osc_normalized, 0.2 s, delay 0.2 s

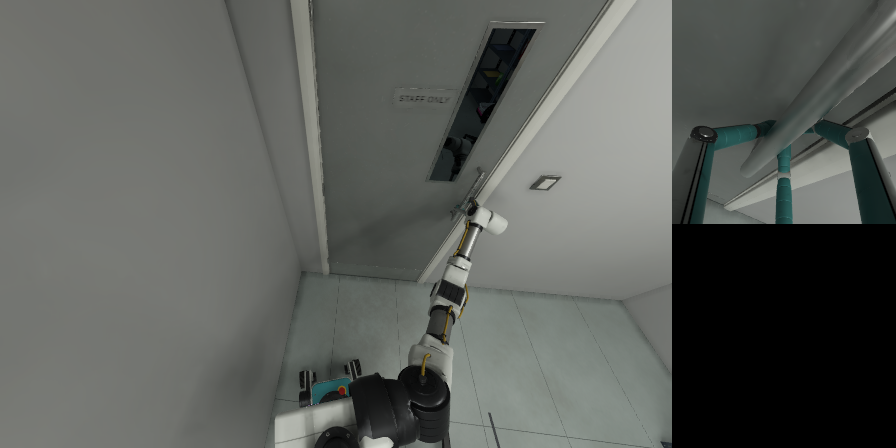R 738 -802 1026, 80 -22 -56, -27 -96 0, 7, tips 0 -11 200, 8 5 200, -8 5 199. Base. Head -10 52. Camera 70 -25 1903, 60 -10 -79, -17 -99 -1

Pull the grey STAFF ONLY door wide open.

[-0.118, 0.050, 0.005, 0.001, 0.001, 0.006, 1.00, 0.000, 0.007, -0.002, 0.000, 0.000, 0.000, 0.000, 0.000, 0.000, 0.000, 0.000, 0.000, 0.000, 0.000]
